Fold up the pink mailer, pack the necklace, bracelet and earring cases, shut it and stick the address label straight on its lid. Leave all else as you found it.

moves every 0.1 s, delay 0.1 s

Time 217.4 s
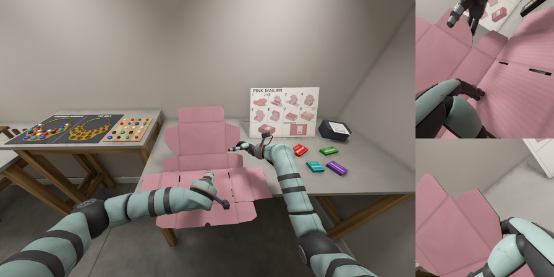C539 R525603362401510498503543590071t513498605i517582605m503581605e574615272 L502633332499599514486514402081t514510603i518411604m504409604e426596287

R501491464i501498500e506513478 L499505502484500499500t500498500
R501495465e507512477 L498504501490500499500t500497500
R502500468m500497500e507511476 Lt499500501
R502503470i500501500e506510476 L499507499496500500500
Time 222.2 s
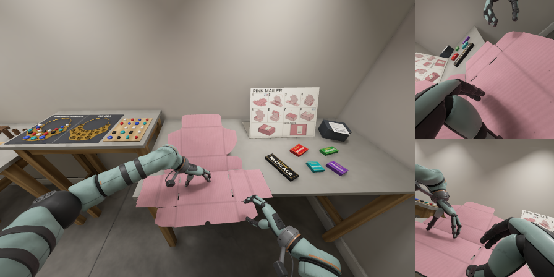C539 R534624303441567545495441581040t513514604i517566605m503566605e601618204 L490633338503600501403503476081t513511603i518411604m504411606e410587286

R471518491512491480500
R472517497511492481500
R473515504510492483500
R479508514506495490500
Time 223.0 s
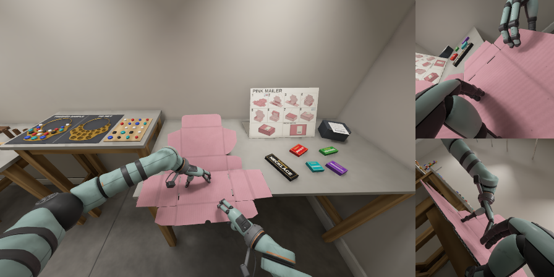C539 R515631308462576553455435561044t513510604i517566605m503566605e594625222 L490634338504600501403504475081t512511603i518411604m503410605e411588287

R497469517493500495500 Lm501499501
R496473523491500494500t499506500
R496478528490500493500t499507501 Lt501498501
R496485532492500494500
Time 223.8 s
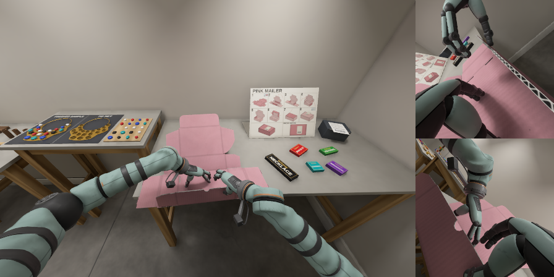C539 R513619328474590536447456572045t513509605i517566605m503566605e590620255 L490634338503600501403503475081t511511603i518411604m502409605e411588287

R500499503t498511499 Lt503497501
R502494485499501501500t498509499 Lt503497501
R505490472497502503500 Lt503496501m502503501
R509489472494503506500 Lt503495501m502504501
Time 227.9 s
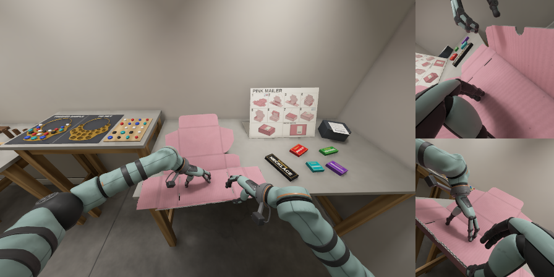C539 R522614315456589510468474591040t513514605i517566605m503566605e595620248 L490634338503600501403503476081t513510602i518411604m503411605e411588287

R522501505490504509500t500489500i500511501m500511500 Lt499496501
R533501507485506514500t500484500i500515500m500515500 Lt499496501
R538500509483507516500t500483499i500514500m500517500
R535505510484507515500t500485498i500510499m500514500
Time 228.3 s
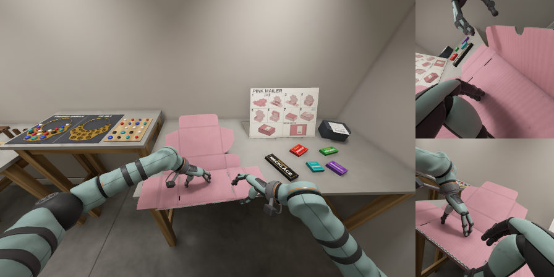C539 R530614316446584501476483596059t513504605i517576606m503576605e601618244 L490634338504600501403504476081t513510602i518411604m503410606e411588287

R529513511486507513500i500508499 Lm500506501
R517520514491505508500t500496499
R504524520496502503500e487509505
R494520528
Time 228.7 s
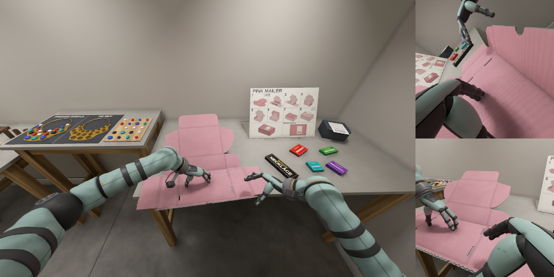C539 R541619321430571491487499599081t513490603i517586605m503589605e606615240 L490634338504600501403504476081t513510602i518411604m503411606e411588287

R490509535 L499506499
R486500535 Lt499496501m500506501
R478498528
R471499516
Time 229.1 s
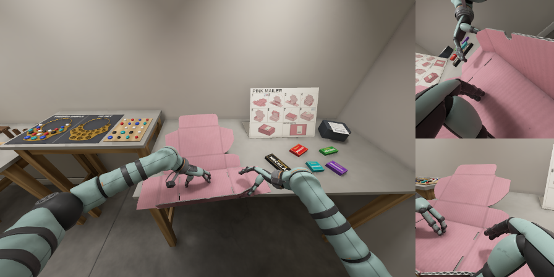C539 R538624335430571490487500599081t513488603i517587605m503589605e599616252 L490634338503600501403504476081t513510602i518411604m503411605e411588287

R467499505e478507511 Lm500505501
R466498498t502502501e477508506
R467499495t502503501 Lt498495501
R484499498t503503501 Lm500504501
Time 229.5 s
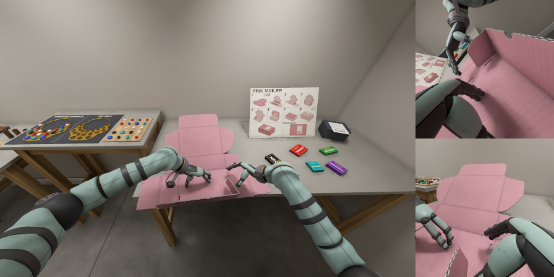C539 R524624339430571490487500599081t511488603i517587605m503589605e590618258 L490634338503600501403503476081t513511602i518411604m503411605e411588287

R513499505t503502501
R536499511
R545500513t501500500 Lt498496500
R546499518t499499500
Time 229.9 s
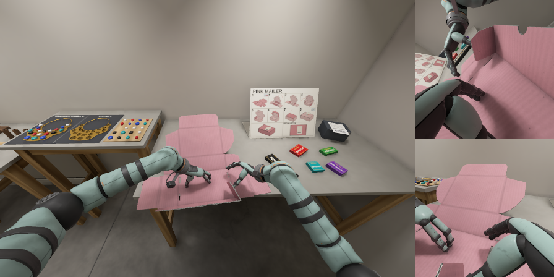C539 R530624342430571491487500599081t514491604i517587605m503589605e594616258 L490634338503600501403503475081t513510603i518411604m503411605e411588287

R543499525e510488512
R533501533
R519503541
R501505542
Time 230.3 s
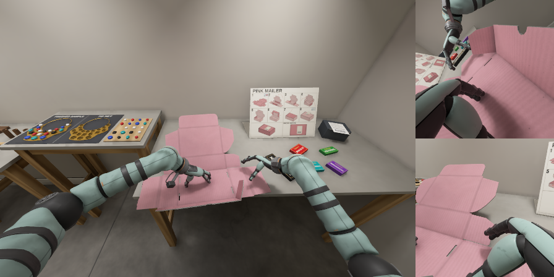C539 R546625352430571490487500599081t513490603i517587605m503589605e597611264 L490634338503600501403503475081t513510602i518411604m503410605e411588287

R481507536
R471504517
R472498492
R480493473
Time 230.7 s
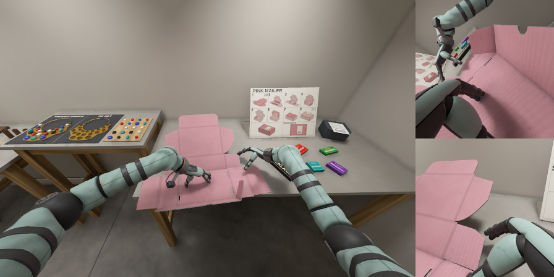C539 R541627365430570490487500599081t513490603i517587605m503589605e588607275 L490634338503600501403503475081t513510602i518411604m504411605e411587286

R492491463i501501500
R493493461e511514473 Lm500504502
R484496465i501492504
R476495476i500495502
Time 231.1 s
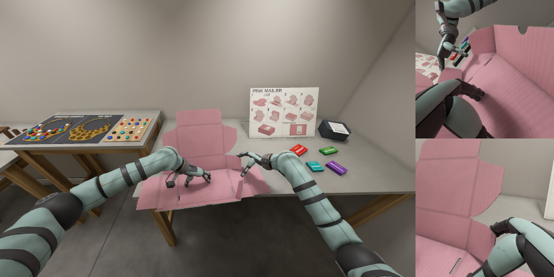C539 R536624352430571492488499599081t513490603i518592603m503589605e592613265 L490634338503600501403503475081t512510602i518411604m503411605e410588287

R469498486i500496502
R465502493t498495498
R464503497t495492497 Lt500496501m498503501
R480500500t497494498
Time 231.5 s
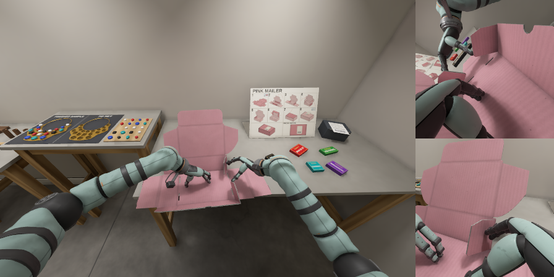C539 R522623345430571491487500599081t513491604i517587605m503589605e587616264 L490634338504600501403504476081t512509602i518411604m505411606e411588287

R507499501i501500500 Lm497503501
R528499501i500502499
R538499502t501501501e518495492
R538498502t501503501i500502499e517495493
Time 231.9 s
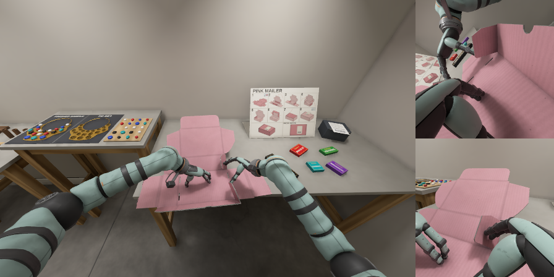C539 R527623346430571491487500599081t511486602i518587605m503590605e592615262 L490634338503600501403503476081t512509602i518411604m504411606e411588287

R532498502t501503501 Lm497502500
R522499501i500501500 Lt501497500
R510499500
hold
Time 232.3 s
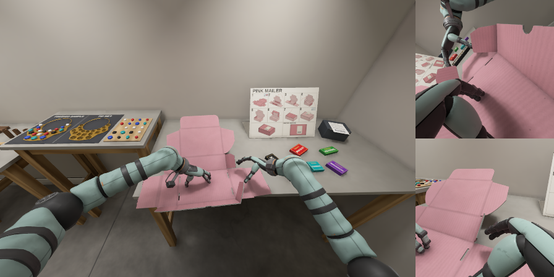C539 R539622346430571491487500599081t512490603i518590604m503590605e597613260 L490634338503600501403503476081t512509602i518411604m503411605e411588287

Lt501497501
Lt502497501
hold
Lm499502501
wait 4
Lt503497500
Lm499502502
hold
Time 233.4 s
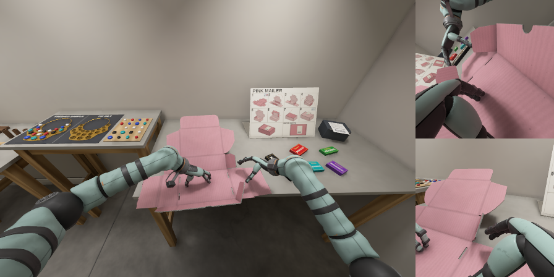C539 R539622346430571491487500599081t512490603i518589604m503590605e597613260 L490634338503600501403503476081t512509602i518411604m503410605e411587287

Lt503498501
hold
Lm500503501
hold
Lm500502500
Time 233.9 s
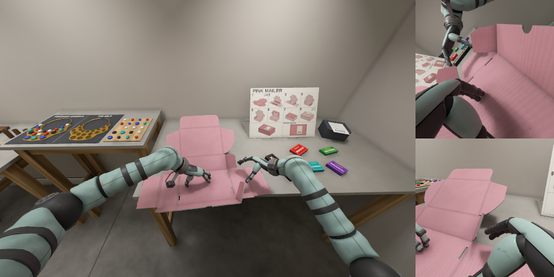C539 R539622346430571491487500599081t512490603i518589604m503590605e597613260 L490634338503600501403503476081t513508603i518411604m503411606e411588287

hold
hold
hold
hold
hold
hold
hold
hold
hold
hold
hold
Lm500502501
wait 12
Lm499502500
hold
hold
hold
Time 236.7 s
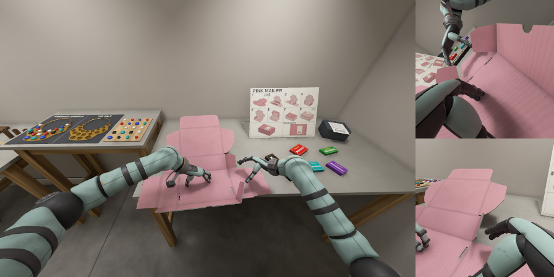C539 R539622346430571491487500599081t512490603i518589604m503590605e597613260 L490634338502600501403502476081t513508603i518411604m503410605e411587287

R499499500
Lm500502501
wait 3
Lm500502501
hold
R500499499501499500500t500507501i500495501m500498500
R504497492509496497500t500512501i500489501m500492500
R508496483518493493500t500516501i500486501m500488500
